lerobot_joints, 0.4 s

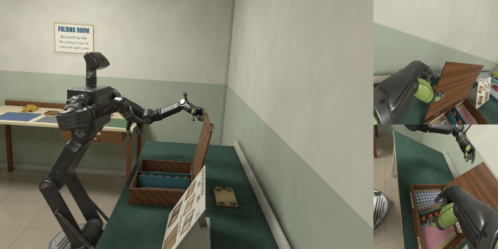R joints 83 77 -71 134 95 -63 3, 354 -197 285, 0 0 -100, 57 82 1, 31, tips 15 15 124, 15 78 125, 6 43 75, -10 40 66, -21 39 59. L joints 58 20 -23 67 78 -54 25, 682 84 353, 5 -90 -44, -98 3 -17, 25, tips 15 -19 125, 15 -75 126, 6 -44 74, -10 -40 66, -21 -39 59. Torso joints 476. Base. Camera 826 -1886 777, -10 97 -23, 99 12 6
{"right_j1.pos": 82.8, "right_j2.pos": 76.6, "right_j3.pos": -70.9, "right_j4.pos": 133.9, "right_j5.pos": 95.4, "right_j6.pos": -62.6, "right_j7.pos": 2.5, "right_grip.pos": 32, "right_thumb_x.pos": 14.8, "right_thumb_y.pos": 15.2, "right_thumb_z.pos": 124.1, "right_index_x.pos": 15.3, "right_index_y.pos": 78.3, "right_index_z.pos": 125.0, "right_middle_x.pos": 6.3, "right_middle_y.pos": 43.3, "right_middle_z.pos": 74.6, "right_ring_x.pos": -9.9, "right_ring_y.pos": 40.3, "right_ring_z.pos": 65.8, "right_little_x.pos": -21.1, "right_little_y.pos": 39.0, "right_little_z.pos": 59.4, "left_j1.pos": 57.9, "left_j2.pos": 19.8, "left_j3.pos": -22.7, "left_j4.pos": 66.9, "left_j5.pos": 78.5, "left_j6.pos": -54.0, "left_j7.pos": 25.3, "left_grip.pos": 26, "left_thumb_x.pos": 14.8, "left_thumb_y.pos": -19.1, "left_thumb_z.pos": 124.8, "left_index_x.pos": 14.7, "left_index_y.pos": -74.7, "left_index_z.pos": 125.9, "left_middle_x.pos": 5.8, "left_middle_y.pos": -43.9, "left_middle_z.pos": 74.0, "left_ring_x.pos": -10.0, "left_ring_y.pos": -40.3, "left_ring_z.pos": 65.5, "left_little_x.pos": -21.1, "left_little_y.pos": -39.0, "left_little_z.pos": 59.4, "t1.pos": 475.8, "forward.pos": 0.0, "left.pos": 0.0, "turn_left.pos": 0.0}

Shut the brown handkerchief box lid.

{"right_j1.pos": 84.4, "right_j2.pos": 79.7, "right_j3.pos": -68.9, "right_j4.pos": 132.5, "right_j5.pos": 97.1, "right_j6.pos": -64.7, "right_j7.pos": 4.1, "right_grip.pos": 32, "right_thumb_x.pos": 14.8, "right_thumb_y.pos": 15.2, "right_thumb_z.pos": 124.1, "right_index_x.pos": 15.3, "right_index_y.pos": 78.3, "right_index_z.pos": 125.0, "right_middle_x.pos": 6.3, "right_middle_y.pos": 43.3, "right_middle_z.pos": 74.6, "right_ring_x.pos": -10.0, "right_ring_y.pos": 40.1, "right_ring_z.pos": 64.9, "right_little_x.pos": -20.8, "right_little_y.pos": 39.0, "right_little_z.pos": 59.5, "left_j1.pos": 60.3, "left_j2.pos": 17.2, "left_j3.pos": -21.6, "left_j4.pos": 63.7, "left_j5.pos": 74.4, "left_j6.pos": -50.4, "left_j7.pos": 40.2, "left_grip.pos": 26, "left_thumb_x.pos": 14.9, "left_thumb_y.pos": -18.8, "left_thumb_z.pos": 124.8, "left_index_x.pos": 14.5, "left_index_y.pos": -74.7, "left_index_z.pos": 125.8, "left_middle_x.pos": 5.7, "left_middle_y.pos": -43.9, "left_middle_z.pos": 73.9, "left_ring_x.pos": -10.1, "left_ring_y.pos": -40.3, "left_ring_z.pos": 65.7, "left_little_x.pos": -20.7, "left_little_y.pos": -39.1, "left_little_z.pos": 59.4, "t1.pos": 475.8, "forward.pos": 0.1, "left.pos": -0.1, "turn_left.pos": 0.0}
